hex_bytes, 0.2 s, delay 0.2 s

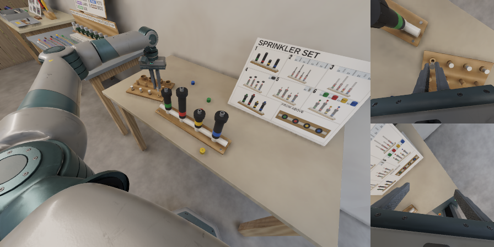R 566 152 240, 0 100 0, 9 0 -100, 128. L -166 481 686, 0 100 0, -100 0 4, 16. Base. Camera 571, 0 77 64, 100 0 0

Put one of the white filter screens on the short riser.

80080080080080080000091E78B6A58057F9634E67800800800
